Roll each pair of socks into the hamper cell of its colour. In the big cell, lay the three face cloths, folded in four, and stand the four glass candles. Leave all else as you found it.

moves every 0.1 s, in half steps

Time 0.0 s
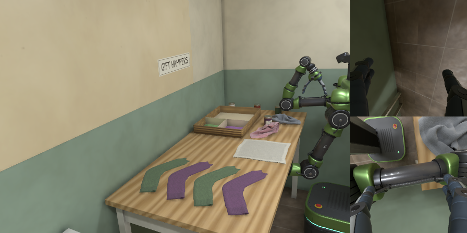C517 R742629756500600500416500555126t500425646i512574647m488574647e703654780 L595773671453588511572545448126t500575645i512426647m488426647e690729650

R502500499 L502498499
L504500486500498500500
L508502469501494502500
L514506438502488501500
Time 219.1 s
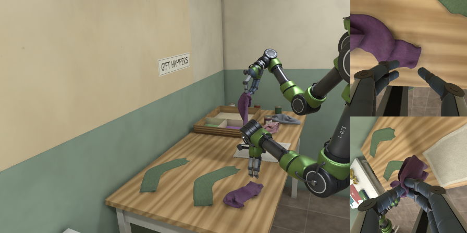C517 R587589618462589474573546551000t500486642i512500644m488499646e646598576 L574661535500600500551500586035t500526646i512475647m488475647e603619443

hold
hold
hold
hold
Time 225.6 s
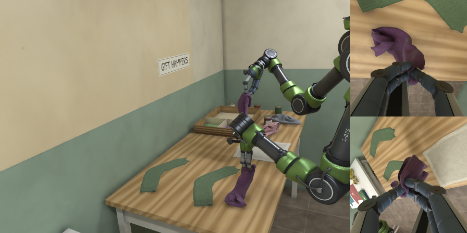C517 R587589618462589474573546551000t500486642i512500644m488499646e646598576 L561644521505599510546489588000t500510645i512497646m488496646e601620437

L463422463509492495500
L463424463509492495500
L462424461509492495500
L462424461509492495500
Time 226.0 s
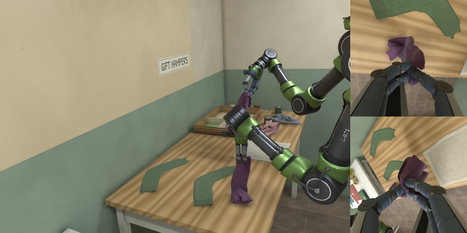C517 R587589618462589474573546551000t500486642i512500644m488499646e646598576 L555632516507599515542483589000t500510645i512497646m488496646e598620437

L462424461511492495500
L461424463512492497500
L461424463511492495500
L463424465509492495500
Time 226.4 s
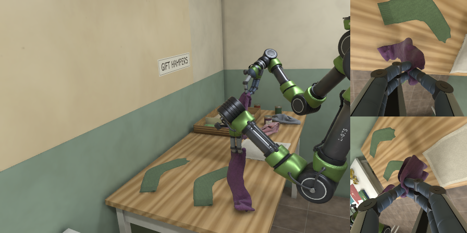C517 R587589618462589474573546551000t500486642i512500644m488499646e646598576 L548620511509597522537477590000t500510645i512497646m488496646e594619438

L463422465509490495500
L466422466512490497500
L466420466512490497500
L468420467512490497500
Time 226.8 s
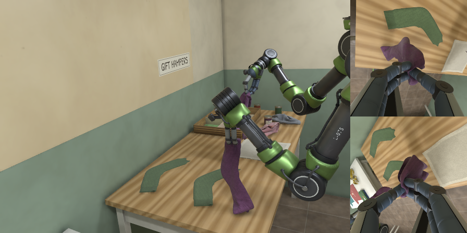C517 R587589618462589474573546551000t500486642i512500644m488499646e646598576 L543607506509596528531471590000t500510645i512497646m488496646e587617439

L468418467512490497500
L469418469512490497500
L469418469513490496500
L469418469513490496500
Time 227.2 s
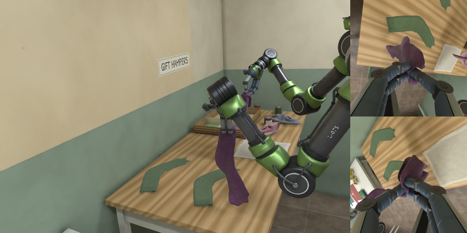C517 R587589618462589474573546551000t500486642i512500644m488499646e646598576 L537594502509593535526464590000t500509645i512497646m488496646e579614440

L470420469512490497500
L473430472510492497500
L480444479508492498500
L487464485506496498500
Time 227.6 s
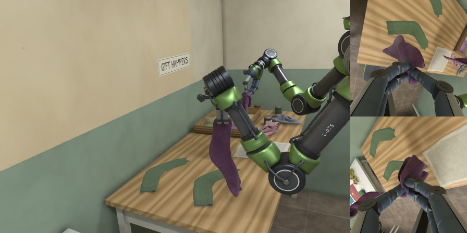C517 R587589618462589474573546551000t500486642i512500644m488499646e646598576 L533584498509591540521459589000t500509645i512497646m488496646e571610440

hold
hold
hold
hold
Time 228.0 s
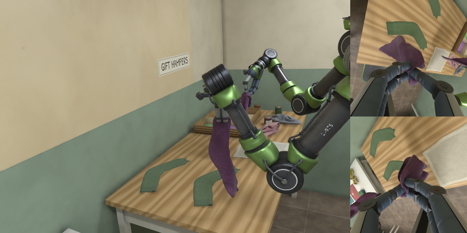C517 R587589618462589474573546551000t500486642i512500644m488499646e646598576 L533582498509591541520458588000t500509645i512497646m488496646e570609440

L501500498
hold
hold
hold
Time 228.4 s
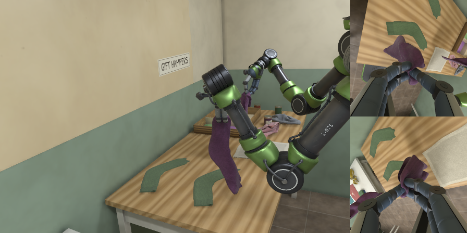C517 R587589618462589474573546551000t500486642i512500644m488499646e646598576 L533582498509591541520458588000t500509645i512497646m488496646e570609440

hold
hold
hold
hold
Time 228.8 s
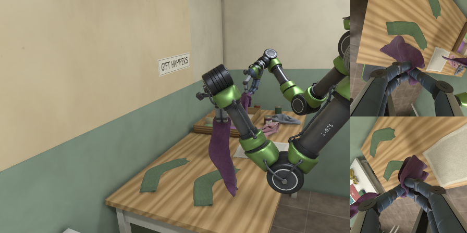C517 R587589618462589474573546551000t500486642i512500644m488499646e646598576 L533582498509591541520458588000t500509645i512497646m488496646e570609440

hold
hold
hold
hold
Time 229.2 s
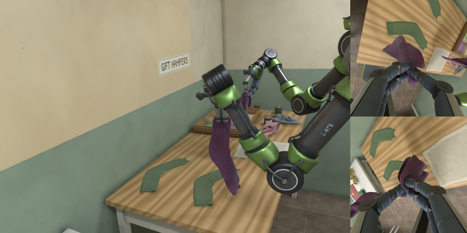C517 R587589618462589474573546551000t500486642i512500644m488499646e646598576 L533582498509591541520458588000t500509645i512497646m488496646e570609440

hold
hold
hold
hold
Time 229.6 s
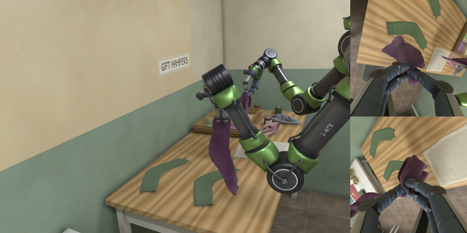C517 R587589618462589474573546551000t500486642i512500644m488499646e646598576 L533582498509591541520458588000t500509645i512497646m488496646e570609440

hold
hold
hold
hold
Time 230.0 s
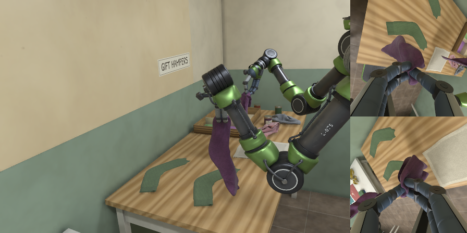C517 R587589618462589474573546551000t500486642i512500644m488499646e646598576 L533582498509591541520458588000t500509645i512497646m488496646e570609440

hold
hold
hold
hold
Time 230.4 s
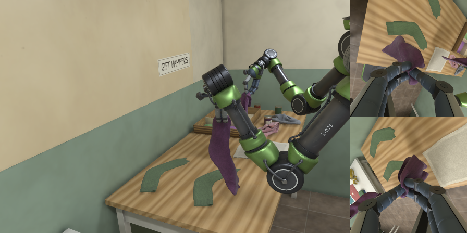C517 R587589618462589474573546551000t500486642i512500644m488499646e646598576 L533582498509591541520458588000t500509645i512497646m488496646e570609440

hold
hold
hold
hold
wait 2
